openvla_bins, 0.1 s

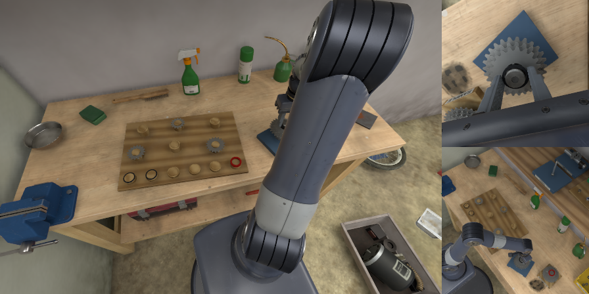R 244 -93 746, 0 57 82, -99 12 -8, 39. Camera 668, 0 -57 -82

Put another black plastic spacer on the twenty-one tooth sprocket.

128 129 129 128 128 128 77
